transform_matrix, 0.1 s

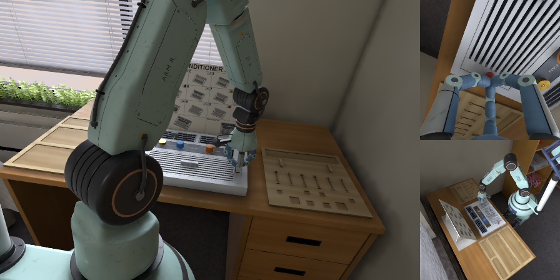R 313 -224 58, 0 0 -100, 100 1 0, 0, tips 0 -7 134, 7 4 134, -6 4 134. Base. Camera -325 -175 562, 84 7 -54, 13 -99 7
matrix: -0.007 1.000 0.003 0.313 1.000 0.007 -0.001 -0.224 -0.001 0.003 -1.000 0.058; gripper: 0.000; thumb: 0.000 -0.007 0.134; index: 0.007 0.004 0.134; middle: -0.006 0.004 0.134
base: 0.000 0.000 0.000

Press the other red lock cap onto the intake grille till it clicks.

gripper: 0.006; thumb: 0.000 0.008 0.122; index: -0.011 -0.007 0.116; middle: 0.013 -0.007 0.116
